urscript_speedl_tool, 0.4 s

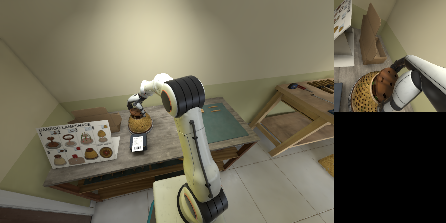R -239 639 634, 1 100 -1, -84 1 55, 115, tips 22 -3 177, 34 132 178, 8 134 178, -14 61 79, -31 59 72. Base. Camera 822, 0 71 71, 100 0 0

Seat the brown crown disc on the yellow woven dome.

speedl(in_tool([0.001, -0.001, 0.020, 0.00, 0.00, 0.00]), a=5)
rq_move(84)
set_thumb([-0.003, 0.005, -0.004])
set_index([-0.002, -0.008, 0.000])
set_middle([0.003, 0.003, 0.002])
set_ring([0.000, 0.000, 0.000])
set_little([0.000, 0.000, 0.000])
set_base([0.000, 0.000, 0.000])
